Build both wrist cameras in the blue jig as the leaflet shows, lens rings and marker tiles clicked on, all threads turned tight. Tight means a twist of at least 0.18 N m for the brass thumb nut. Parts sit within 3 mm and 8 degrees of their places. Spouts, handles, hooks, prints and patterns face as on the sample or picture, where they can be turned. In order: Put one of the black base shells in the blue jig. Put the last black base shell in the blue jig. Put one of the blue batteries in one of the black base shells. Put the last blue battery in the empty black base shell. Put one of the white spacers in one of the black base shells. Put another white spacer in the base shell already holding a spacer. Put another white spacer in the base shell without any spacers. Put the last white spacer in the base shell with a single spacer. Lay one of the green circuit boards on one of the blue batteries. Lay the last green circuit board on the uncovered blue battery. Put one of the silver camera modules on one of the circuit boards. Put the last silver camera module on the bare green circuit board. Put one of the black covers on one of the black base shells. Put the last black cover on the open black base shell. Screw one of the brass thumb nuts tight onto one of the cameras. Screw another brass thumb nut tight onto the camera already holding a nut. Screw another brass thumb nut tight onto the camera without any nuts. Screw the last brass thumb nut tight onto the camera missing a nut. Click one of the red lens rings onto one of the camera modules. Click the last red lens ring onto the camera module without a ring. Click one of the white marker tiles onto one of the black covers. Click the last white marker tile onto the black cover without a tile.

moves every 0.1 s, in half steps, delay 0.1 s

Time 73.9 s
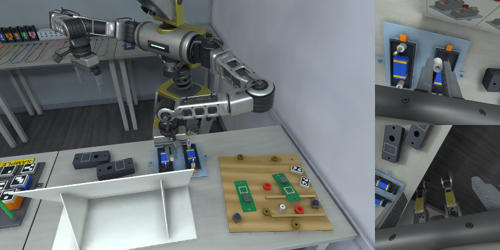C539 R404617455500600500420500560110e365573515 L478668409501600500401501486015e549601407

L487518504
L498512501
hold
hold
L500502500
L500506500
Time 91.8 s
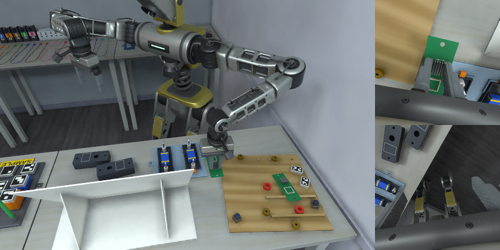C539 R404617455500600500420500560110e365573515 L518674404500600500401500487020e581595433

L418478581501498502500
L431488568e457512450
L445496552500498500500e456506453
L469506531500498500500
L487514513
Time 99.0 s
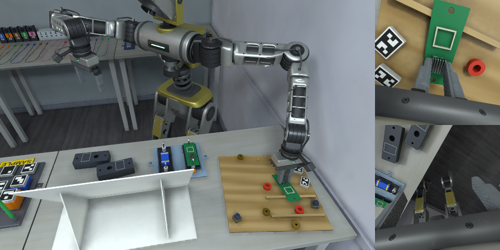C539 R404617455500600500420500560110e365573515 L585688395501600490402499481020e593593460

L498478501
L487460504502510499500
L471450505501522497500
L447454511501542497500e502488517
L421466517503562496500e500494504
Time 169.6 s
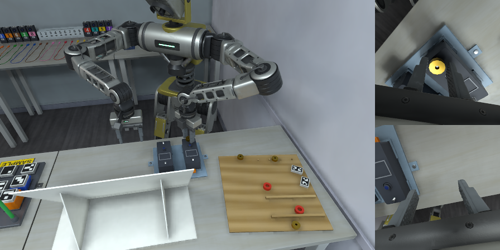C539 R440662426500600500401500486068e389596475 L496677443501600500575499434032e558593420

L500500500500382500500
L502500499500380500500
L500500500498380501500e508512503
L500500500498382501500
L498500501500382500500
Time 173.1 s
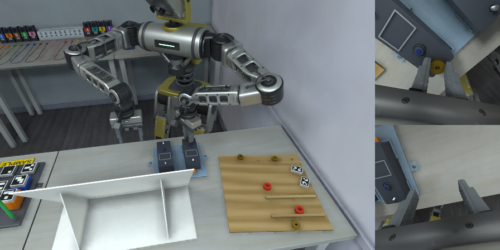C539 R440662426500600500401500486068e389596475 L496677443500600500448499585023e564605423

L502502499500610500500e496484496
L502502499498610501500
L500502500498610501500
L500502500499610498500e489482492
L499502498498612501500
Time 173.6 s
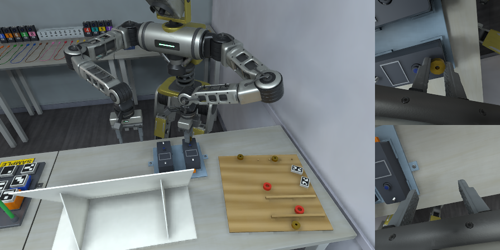C539 R440662426500600500401500486068e389596475 L496677443500600501544499590024e562601422

L499502498500614500500
L501502497500614500500
L499502498500614500500e491484496
L500502500500612500500
L500500500498612501500
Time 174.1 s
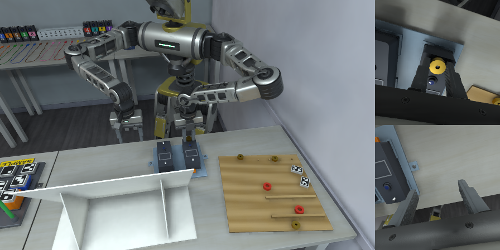C539 R440662426500600500401500486068e389596475 L496677443500600501600500510026e560597421

Re498500501 L500500500500612500500e491482496
L500500500500612500500
L500500500500610500500
L501500502500604500500
L500500500500590500500e487482497
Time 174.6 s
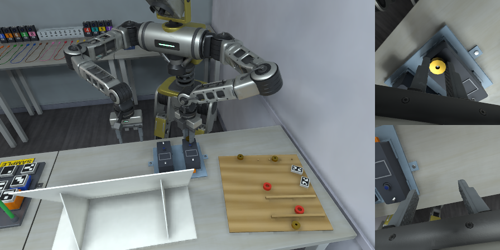C539 R440662426500600500401500486068e389596475 L496677443500600500562500421026e558593420

L500500500500572500500
L500500500500556500500
L502500499500536500500
hold
L499500498500506500500
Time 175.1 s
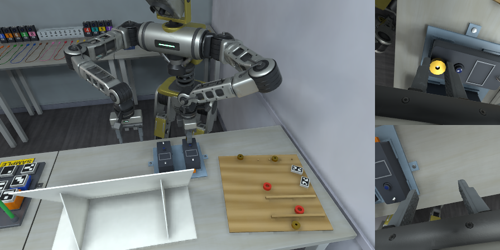C539 R440662426500600500401500486068e389596475 L496677443500600500516500401025e557590420

hold
L499500498500504500510
hold
hold
hold
hold
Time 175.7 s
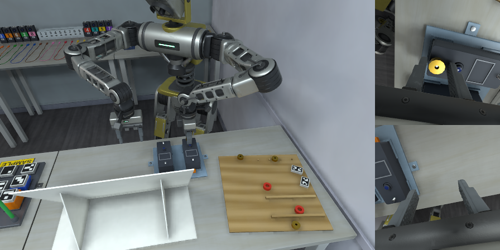C539 R440662426500600500401500486068e389596475 L496677443500600500514500401035e557590420

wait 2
L501492502
L501478502
L500458500500492500500
L500440500499482498500
L500440500500462500500
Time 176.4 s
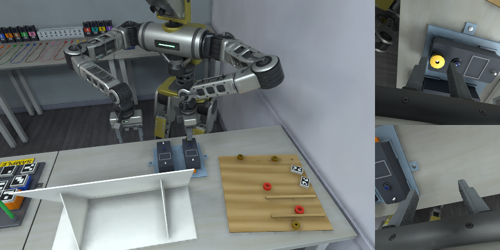C539 R440662426500600500401500486068e389596475 L496670443500600500518500402035e558587421

L500454500500438500500
L500474500500426500500e509488504
L500490500500426500500e501492502
L500498500500440500500
L500500500500460500500
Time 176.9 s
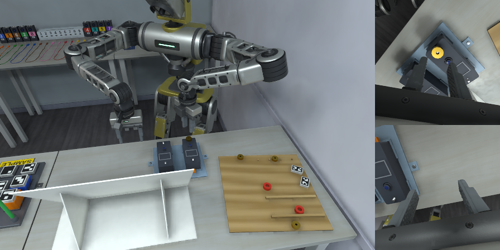C539 R440662426500600500401500486068e389596475 L496662443500600500569500427035e561583423

L500502500500478500500
hold
hold
hold
B501500494
B503500480
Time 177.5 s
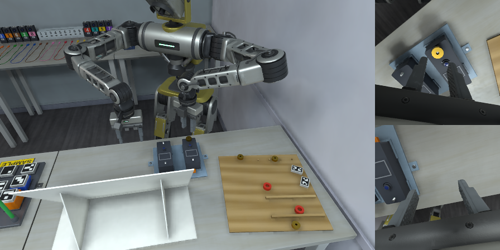C539 R440662426500600500401500486068e389596475 L496662443500600500578500438035e561583423

B505500462
R496500500 L497500499 B507500447
B508499440
B508499441
B507500449
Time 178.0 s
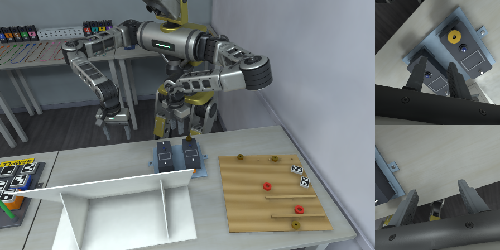C539 R424662431500600500400500501068e381596488 L482662440500600500568500427035e544583410

B505500463
B502500482
R502500499
R504500498
L502500499
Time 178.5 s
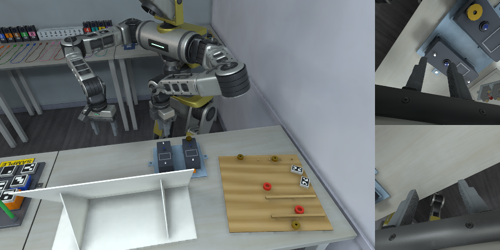C539 R413662437500600500401500512068e377596498 L471662439500600500559500419035e529583402

hold
hold
hold
L506502495500494500500
L513504491500484500500
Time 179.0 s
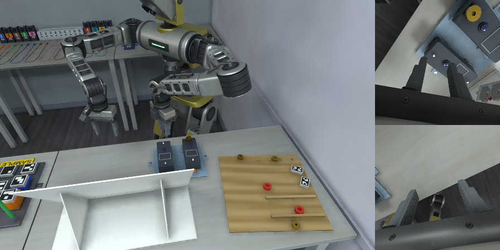C539 R413662437500600500401500512068e377596498 L472662439500600500560500420035e530583403

L525506483500470500500
L538508474500456500500
L553510462500440500500
L563514455500426500500
L569516454500418500500
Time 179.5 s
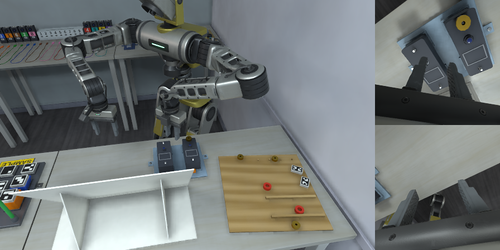C539 R413662437500600500401500512068e377596498 L482664432500600500587500450035e543587406

L574516456500416500500
L577516462500414500500
L578516468499414498500
L579516474499414498500
L580516480500414500500
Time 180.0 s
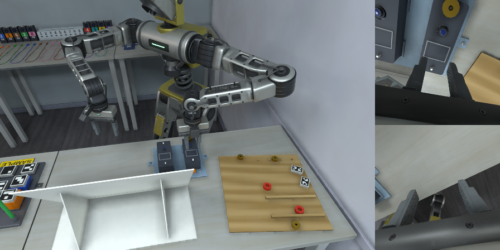C539 R413662437500600500401500512068e377596498 L502669421500600500596500527035e570596422

L580516489500414500500
L580516496499414498500
L581516502499414498500e547524599
L582516508500414500500e540524607
L584516516500414500500e531520612
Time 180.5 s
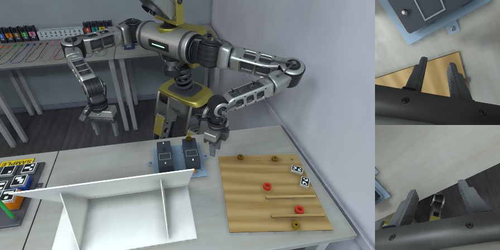C539 R413662437500600500401500512068e377596498 L524673420500600500546500589035e587602447

L584516521500414500500e523512614
L579516523500420500500
L572516522500428500500e506482580
L559518520502442499500e505458547
L543520514502458499500e504452518
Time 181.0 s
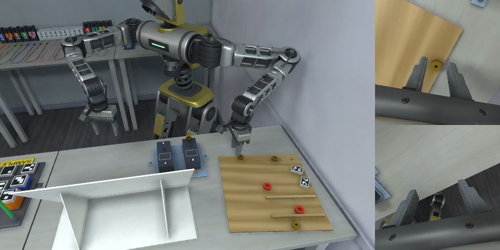C539 R413662437500600500401500512068e377596498 L545677425500600500474500597035e592604475

L524520508500476500500e501468502
L510518502500490500500e502484495
L503510501e501492493
hold
hold
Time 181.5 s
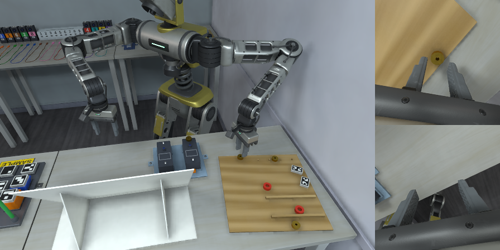C539 R413662437500600500401500512068e377596498 L550681427500600500459500591035e593596476

L500500500
L500502500
L499508498499500498500
L499516498e502490481
L500528500e501482470
L500534500
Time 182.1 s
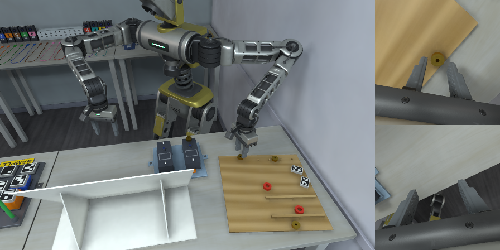C539 R413662437500600500401500512068e377596498 L550683427500600500459500591035e593595474

L500528500
L500518500
L500510500
L499502498500498500477
hold
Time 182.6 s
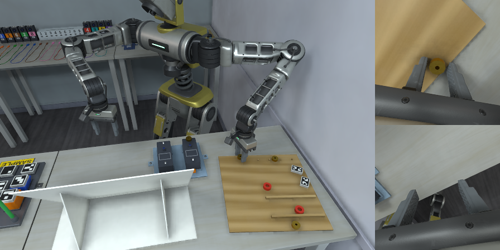C539 R413662437500600500401500512068e377596498 L550689427500600500459500591035e593595469

L500500500
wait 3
L500498500
L500490500
L498480501
L493470499500490500500
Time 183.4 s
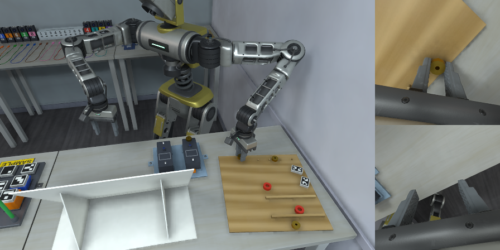C539 R413662437500600500401500512068e377596498 L550689427501600500458500591023e593595470

L483462497500476500500e500504513
L469464491500456500500e500520500
L453472487500438500500e501524479
L445478485500424500500e496530462
L441482485500416500500e494532452
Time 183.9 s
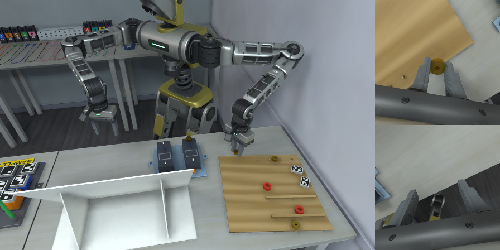C539 R413662437500600500401500512068e377596498 L543680425501600500433500574023e593597470

L439484486499412503500e487528444
L438484484499412503500e483526439
L438484484501414502500
L438484484500414500500e474492417
L439486486500412500500e468480413
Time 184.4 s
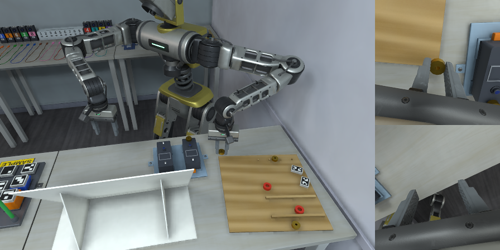C539 R413662437500600500401500512068e377596498 L527675421500600500400500504023e589604454

L437484487501412502500e463476418
L439484486501412502500
L439484486500412500500
L441486485498416501500
L446490487498424501500
